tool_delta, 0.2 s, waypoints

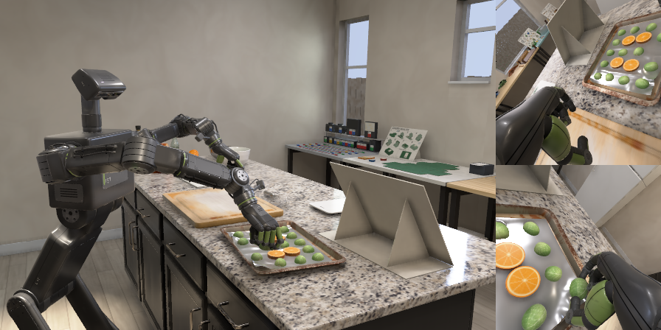R 51 477 1205, -1 100 0, 78 1 -62, 18, tips 17 23 106, 17 69 108, 6 44 67, -10 41 59, -21 41 53. L -74 356 1652, 1 100 0, -97 1 25, 30, tips 16 -16 107, 16 -77 108, 6 -43 74, -10 -41 66, -22 -39 60. Base. Camera 534, 0 18 98, 100 0 0

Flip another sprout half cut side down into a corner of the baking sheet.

R499504528500500500496t500502500i501495498m500500500r500500500l500500500 L500500500500500500501t500500499i500500500m500500500r500500500l500500499 B500500500
